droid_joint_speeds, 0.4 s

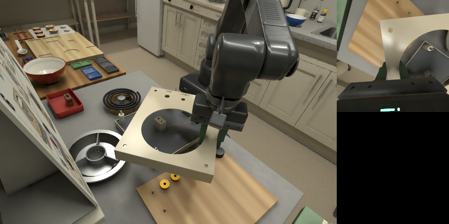R joints -42 41 65 1 73 7, 529 343 978, -1 1 -100, 58 -82 -2, 30. Torso joints 415. Base. Camera 841 507 1345, -53 -55 -65, -76 65 8

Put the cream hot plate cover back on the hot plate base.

[0.24, -0.15, 0.27, 0.01, -0.13, 0.89, 1.00, 0.000, 0.000, 0.000, 0.000]
